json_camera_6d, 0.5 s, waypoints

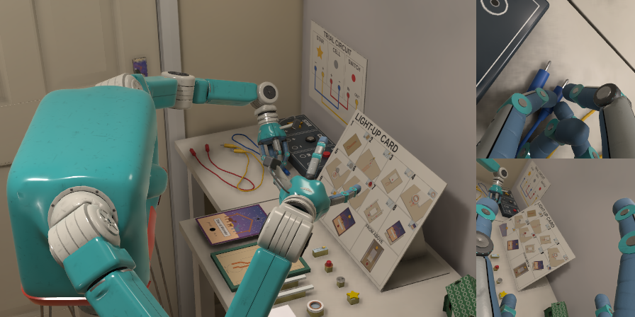R 137 37 1400, 30 -38 88, 94 24 -22, 126, tips 0 -73 123, 72 0 123, 0 72 123, -72 0 123. L 112 26 2255, 18 97 -17, 20 -21 -96, 0, tips 0 18 123, 7 0 123, 0 17 79, -7 0 123. Base. Camera 1159, -2 -87 -50
{"right": {"position": [0.137, 0.037, 1.400], "rotation": [0.130, -0.894, -0.428, 0.944, 0.243, -0.222], "gripper": 0.126, "thumb": [0.000, -0.073, 0.123], "index": [0.072, 0.000, 0.123], "middle": [0.000, 0.072, 0.123], "ring": [-0.072, 0.000, 0.123]}, "left": {"position": [0.112, 0.026, 2.255], "rotation": [0.963, -0.140, 0.229, 0.198, -0.208, -0.958], "gripper": 0.000, "thumb": [0.000, 0.018, 0.123], "index": [0.007, 0.000, 0.123], "middle": [0.000, 0.017, 0.079], "ring": [-0.007, 0.000, 0.123]}, "base": [0.000, 0.000, 0.000]}

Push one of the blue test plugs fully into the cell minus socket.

{"right": {"position": [0.137, 0.036, 1.400], "rotation": [0.129, -0.895, -0.428, 0.944, 0.242, -0.222], "gripper": 0.126, "thumb": [0.000, -0.073, 0.123], "index": [0.072, 0.000, 0.123], "middle": [0.000, 0.072, 0.123], "ring": [-0.072, 0.000, 0.123]}, "left": {"position": [0.092, 0.021, 2.249], "rotation": [0.964, -0.134, 0.231, 0.200, -0.213, -0.956], "gripper": 0.000, "thumb": [0.000, 0.018, 0.123], "index": [0.005, 0.000, 0.123], "middle": [0.000, 0.017, 0.079], "ring": [-0.007, 0.000, 0.124]}, "base": [0.000, 0.000, 0.000]}
